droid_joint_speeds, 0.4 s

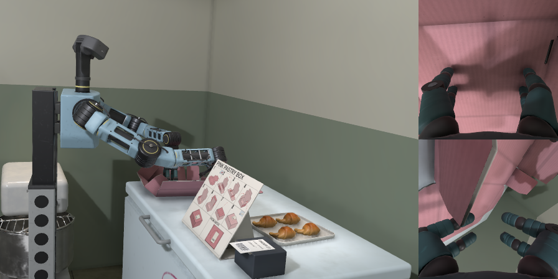R joints 56 23 -41 47 99 -67 -112, 654 -111 93, 25 80 -54, -46 59 66, 37, tips 18 -27 111, 19 27 111, -19 27 111, -19 -27 111. L joints 63 11 -79 81 63 -91 -26, 458 -10 14, 0 0 -100, 6 100 0, 112, tips 19 66 131, 19 -66 131, -19 -66 131, -19 66 131. Torso joints 739. Base. Camera 27 -2091 612, 28 95 -17, 96 -27 6

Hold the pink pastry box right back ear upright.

[0.08, 0.16, -0.22, 0.31, 0.00, -0.20, 0.72, 0.67, 0.000, 0.000, 0.000, 0.000, 0.000, 0.000, 0.000, 0.000, 0.000, 0.000, 0.000, 0.000, 0.00, 0.00, 0.00, 0.00, 0.00, 0.00, 0.00, 0.00, 0.000, 0.000, 0.000, 0.000, 0.000, 0.002, 0.000, 0.000, 0.000, 0.000, 0.000, 0.000, 0.000, 0.000, 0.000, 0.000]
